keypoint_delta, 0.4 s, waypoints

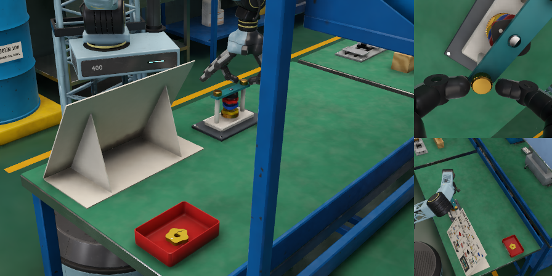R 129 665 1618, -2 100 0, -98 -2 18, 29, tips 0 -28 157, 30 125 157, 0 25 160, -30 124 157. Base. Camera 1640, 1 47 88, 100 -2 0

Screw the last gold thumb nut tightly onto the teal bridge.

R500499500496501502505501501t500503500i500499501m500498500r500499500 B500500500
